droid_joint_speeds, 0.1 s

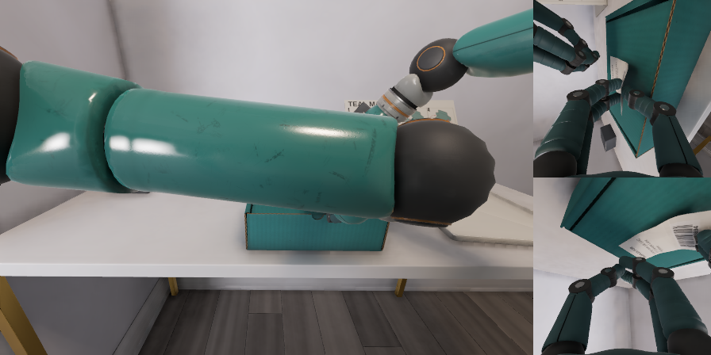R joints 85 56 -78 76 105 -42 -111, 650 -145 129, 38 49 -78, -79 62 0, 0, tips 0 -4 144, 12 4 146, -12 4 146. L joints 81 10 -80 88 6 -90 97, 548 -108 107, 88 0 -47, -47 1 -88, 0, tips 0 6 145, 12 -7 146, -12 -7 146. Torso joints 472. Base. Head 0 20. Camera 201 1 265, 94 0 -34, 0 -100 0

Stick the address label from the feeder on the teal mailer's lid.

[0.00, -0.02, 0.01, -0.04, 0.04, -0.04, -0.05, 1.00, 0.000, 0.000, 0.000, 0.000, 0.000, 0.000, 0.000, 0.000, 0.000, 0.00, 0.01, 0.00, 0.01, 0.00, 0.00, 0.00, 1.00, 0.000, 0.000, 0.000, 0.000, 0.000, 0.000, 0.000, 0.000, 0.000, 0.000, 0.000, 0.000, 0.00, 0.00, 0.00]
